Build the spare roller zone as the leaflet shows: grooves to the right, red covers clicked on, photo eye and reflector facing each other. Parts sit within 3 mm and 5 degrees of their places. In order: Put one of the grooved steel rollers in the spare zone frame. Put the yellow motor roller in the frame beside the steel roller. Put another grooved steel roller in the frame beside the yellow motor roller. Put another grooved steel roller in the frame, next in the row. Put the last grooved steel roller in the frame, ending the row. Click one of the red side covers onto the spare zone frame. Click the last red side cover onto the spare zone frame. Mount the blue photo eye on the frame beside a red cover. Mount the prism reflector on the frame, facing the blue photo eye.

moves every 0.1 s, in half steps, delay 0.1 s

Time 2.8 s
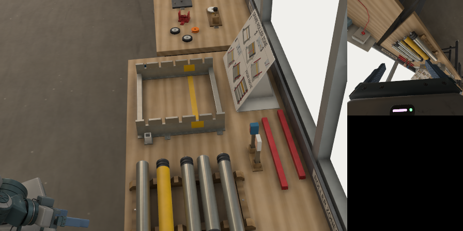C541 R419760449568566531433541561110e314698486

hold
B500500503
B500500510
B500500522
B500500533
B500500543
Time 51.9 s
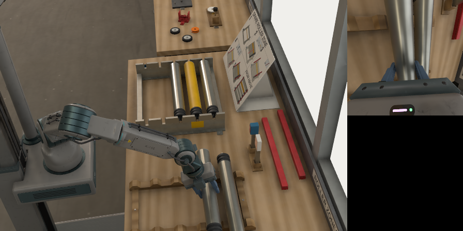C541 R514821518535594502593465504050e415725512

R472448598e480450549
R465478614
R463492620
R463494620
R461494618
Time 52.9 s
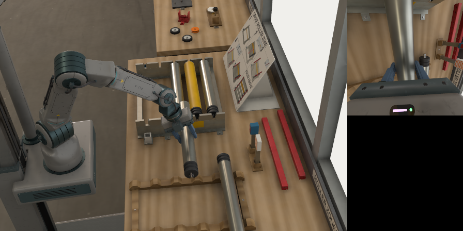C541 R497809577535594501594465505050e411702547

R463494620e510494549
R463494617e512498553
R461494618e514500553
R463494620e520504553
R464494618e523508553
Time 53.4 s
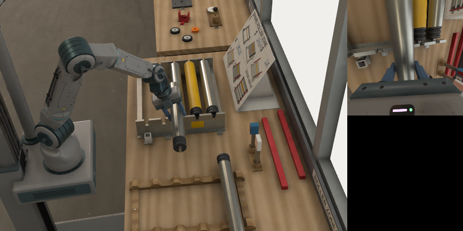C541 R488809606534594501594466505050e415701562

R464494618e524512554
R463492620
R463492620
R464494618
R464498615
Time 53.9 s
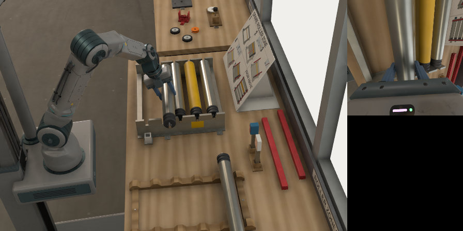C541 R478809643534594501594466505050e422704578

R469510598
R475522577
R487526542
R495520514
R499510499500500500500
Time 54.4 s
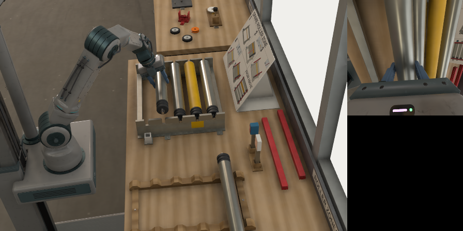C541 R471813666534594502594466505050e429711594

R499502499e510508498
Re507506495
hold
hold
hold
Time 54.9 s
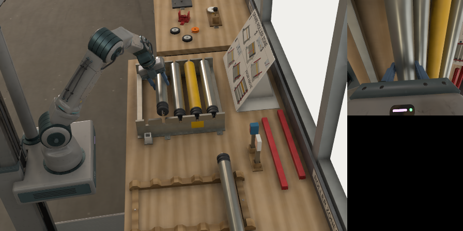C541 R471816667533594501594467505050e431713595

hold
hold
R498494496
hold
hold
hold
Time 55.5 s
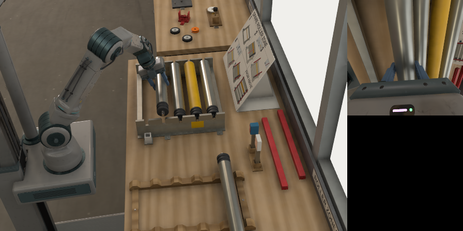C541 R471816667533594502594467505050e431713594

R499504499
R499512499503500500500
R499520499
R499522499
R499522499
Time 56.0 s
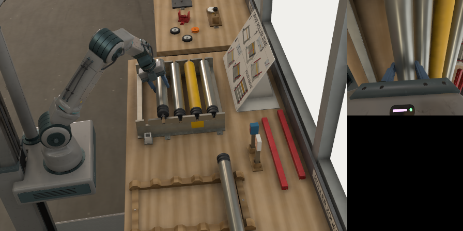C541 R471820666533594503594467505050e432714595

R497522500
R497518500
R499514499
R499506499
hold
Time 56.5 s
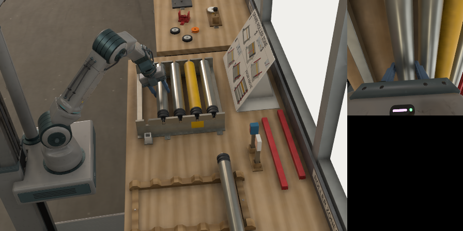C541 R471827667533594503594467504050e434717598

hold
R500500500500500500510
hold
hold
hold
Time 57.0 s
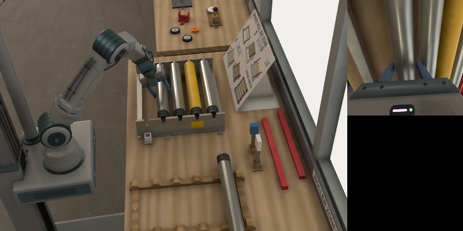C541 R471827667533594503594467504060e434717598

R497494497
R493482499
R486460498
R478434494
R480426480501508501506
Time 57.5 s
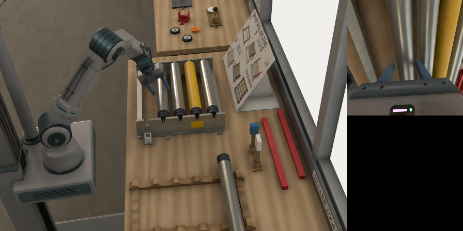C541 R468821666533594503594467504060e432715596

R492436461507522501500
R511458437513536501500
R528480418517548502500
R538494403520556502500e469474451
R542500398521560500500e470478455
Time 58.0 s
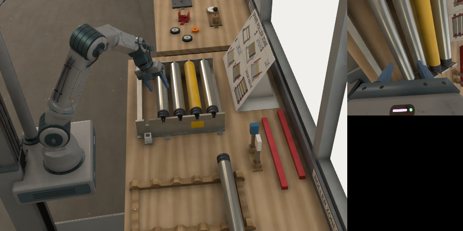C541 R469808653533594503592468478066e419704585

R542502398521560500500
R541502400520558502500
R542502398520558502500
R542500398521558500500
R542500398521558500500
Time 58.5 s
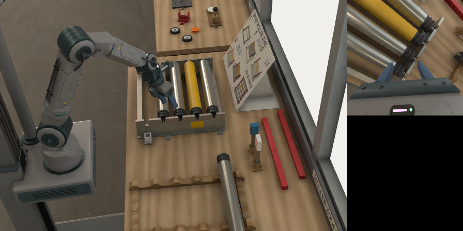C541 R482809622534594503560480423066e412699575

R542502398520558502500
R542502398520558502500
R542502398520560502500
R541502400521560500500e508506464
R542502401521558500500
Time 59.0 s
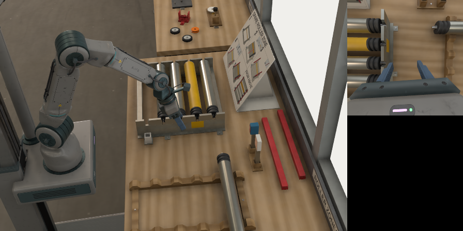C541 R493809594535594502509499400066e410698567

R544500400521558500500
R544500400521558500500
R542502398521556500500
R542502398521558500500
R544502400521558500500
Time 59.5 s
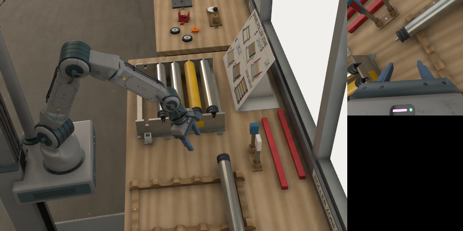C541 R505810566535593503456519412066e414701557

R542500401521558500500
R541500400521558500500e523524456
R542502398521558500500
R544502400521558500500
R542502401521558500500
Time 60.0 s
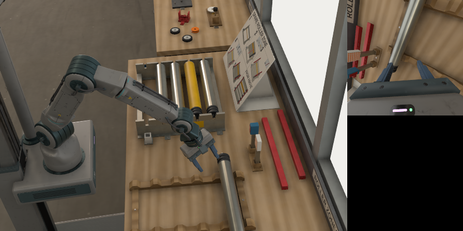C541 R515810541536593502420532450066e420707545

R542510411520552499500
R541524427516542501500
R533530451510528501500
R520528480506514500500
R510518495
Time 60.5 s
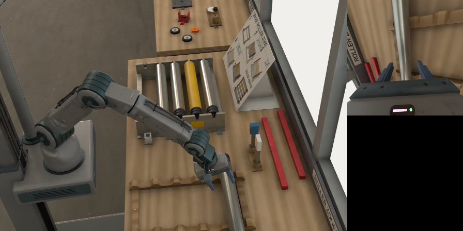C541 R526816519536593502407536495066e430717537

R506510500
R503504500
hold
hold
hold
R499500501
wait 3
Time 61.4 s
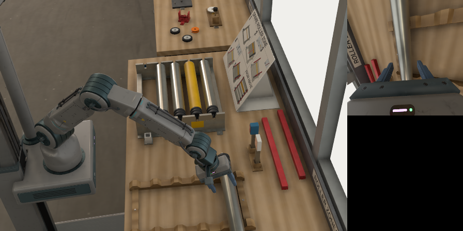C541 R527818519537593502407537496066e431719536

R504512501
R509524502
R514536502497500500500
R517542502
R519542503
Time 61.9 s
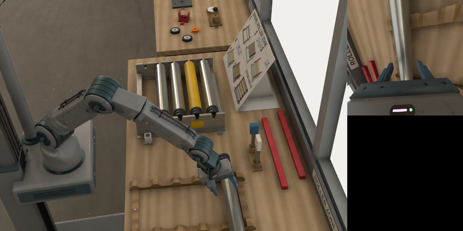C541 R529822519537593502407537495066e434722536

R516538501
R513532501
R509524502
R504514501
hold
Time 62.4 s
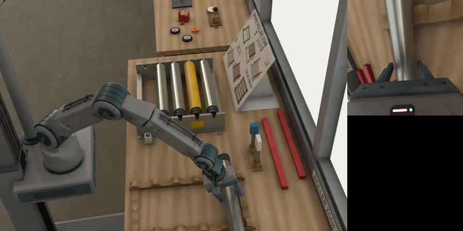C541 R533832520537593501407537495066e440728536

R500498500
R500498500500500500460
R500500500500500500460
R500500500500500500460
R500500500500500500490
R500500500500500500490
R500500500500500500490
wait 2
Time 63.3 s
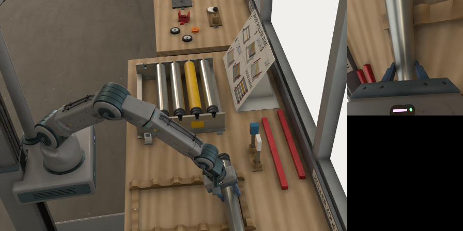C541 R533832520537593501407537495050e440728536

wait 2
R500488500
R500472500
R500438500e477476501
R497412503499498499500
R488402516497492497500
R478412537494482498500
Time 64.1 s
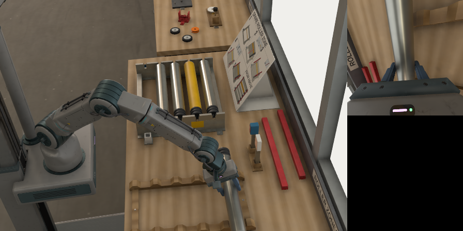C541 R533822520536593501407536495050e437724537

R464440562487466499500
R455468580482452500500
R449484594479446500500
R443490597479444500500
R442490598480444501500
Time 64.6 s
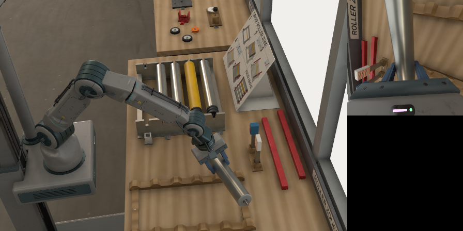C541 R524809537537593501416534458050e425711545

R445490598480444501500
R445490598482444500500e466472529
R442490598482444500500e466474529
R443490597479446500500e468476536
R445490598479446500500e471480538
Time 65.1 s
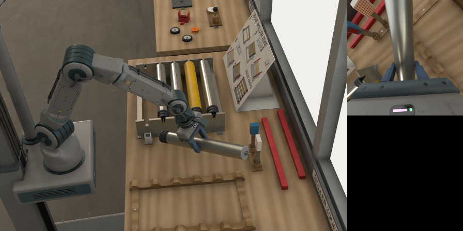C541 R510808562536593503448522418050e416702555

R445490598479444500500e471484538
R443490597480444501500
R443490597482444500500
R443490597482444500500
R443490597479444500500
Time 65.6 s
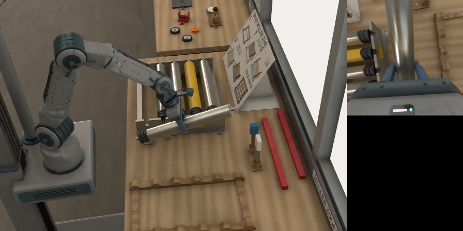C541 R494806592534594502505501400050e408698565

R445490598480444498500
R445492598482444500500
R445490598482446500500
R445490598482446500500
R445490598482444500500
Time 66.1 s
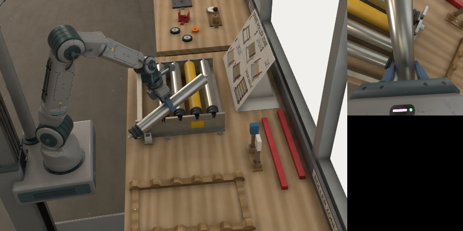C541 R480805616533594502551484416050e405696573

R445490598482442500500
R445490598482444500500e527512524
R445490598483444498500
R449492596483444498500
R450500589482444500500
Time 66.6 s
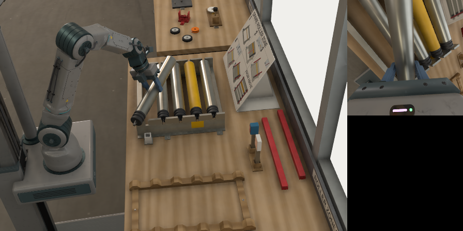C541 R464804647532595502589471465050e411699581

R455514578483448498500
R468536554490466499500
R479550535497486500500
R490542518500496500500
R495526506
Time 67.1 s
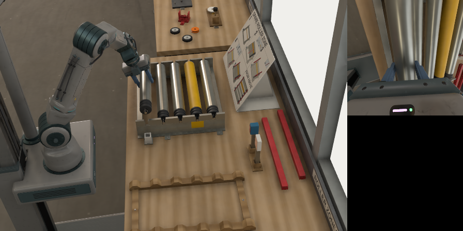C541 R454810665532595502595468504050e421706593

R496510499
R498502496
hold
hold
R500494500
hold
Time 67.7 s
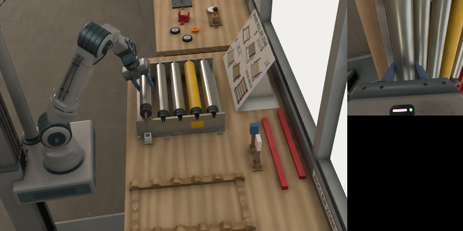C541 R453816666532595502595468505050e423708595

R499496499
R499504499
R497512497503502500500
R499518499
R499520499
R499522499
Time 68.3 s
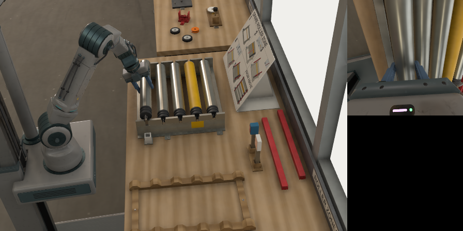C541 R453819666532595503595468504050e424709596

R499522499
R500518497
R499514499
R499506499
hold
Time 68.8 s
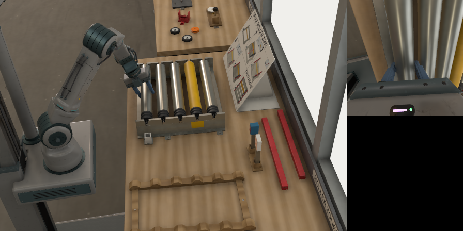C541 R453826666532595503595468504050e426711599

hold
R500500500501500501510
hold
hold
hold
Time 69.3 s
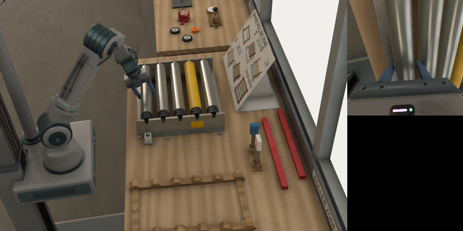C541 R453827666531595503595468504060e427712599

R497494497e502500494
R494482498
R489462498
R481436497
R488428492501508499481
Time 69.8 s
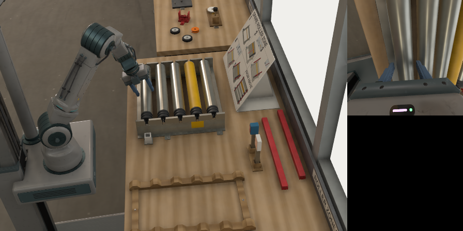C541 R452822666531595503595468504060e425710597

R509436481504522498500
R532456473506538500500
R551476467508550500500
R563492462511558499500
R570498461513560498500e514506491
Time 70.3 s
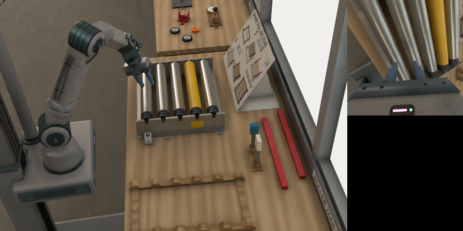C541 R458808659532595498591468472041e417703590

R571502459513562498500e521510492
R571502459511562499500
R570502461511560499500
R571502459511560497500
R571502459511560497500
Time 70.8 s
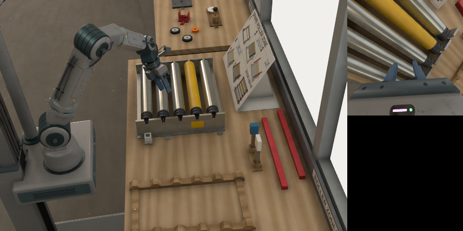C541 R478808648530595491559474424041e422706588

R570502461511560499500
R570502461511560499500
R570504461511560497500
R570504461511560494500
R571504459508558491500e531524501
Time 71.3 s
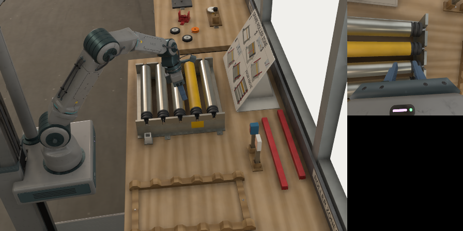C541 R495809638525596485512482402041e429710588

R571504459505558488500e531526504
R571506459506560487500
R573506460506560487500
R573506460506560487500
R571508462506560487500
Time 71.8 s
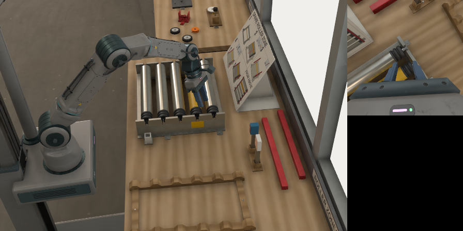C541 R517811625524594477450491414041e438718590

R570506461506558487500
R571506459506558487500
R571508459506560487500
R569510462506560487500
R566512462506558487500
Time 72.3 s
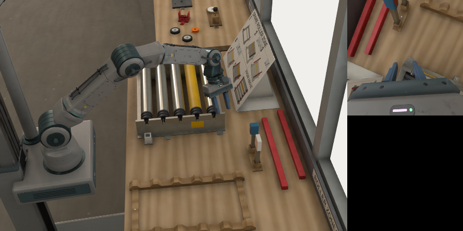C541 R536813614519594470411504455041e448730594

R560522463505550488500
R550536465504536490500
R534540471502522494500
R517532481
R509520490
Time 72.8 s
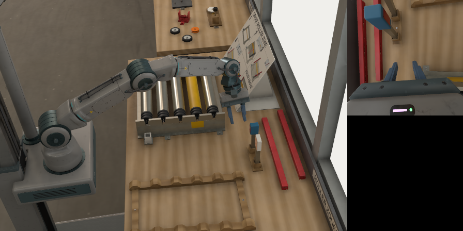C541 R549820605515593468401512488041e458748595

R503510497
hold
hold
hold
B504500498
B516500494
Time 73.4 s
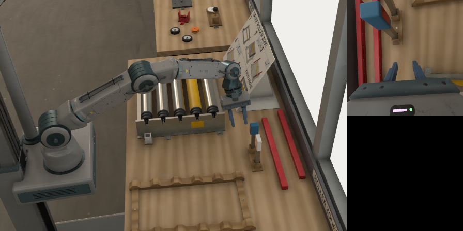C541 R550823604515593468401512489041e459749594

B533500488
B545499482
B549499480
B546499483
B535500489
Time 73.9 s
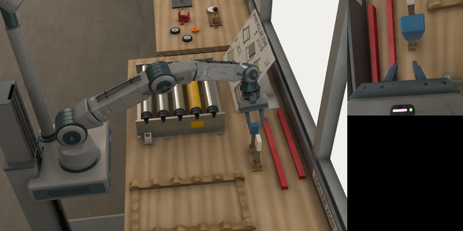C541 R569823596514593467401512493041e478749591

B519500494
hold
hold
hold
hold
